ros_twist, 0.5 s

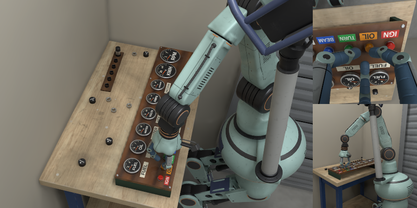R 234 280 97, 3 3 -100, 57 82 4, 19, tips 0 -17 145, 14 8 146, -16 10 145. Camera 172 896 1084, 11 -65 -75, -97 -22 5

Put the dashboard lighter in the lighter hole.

twist: {linear: {x: 0.129, y: -0.215, z: 0.010}, angular: {x: 0.00, y: 0.00, z: -0.08}}
gripper: {position: 0.036}
thumb: {thumb_x: 0.000, thumb_y: -0.003, thumb_z: 0.000}
index: {index_x: 0.000, index_y: 0.000, index_z: 0.000}
middle: {middle_x: 0.000, middle_y: 0.000, middle_z: 0.000}
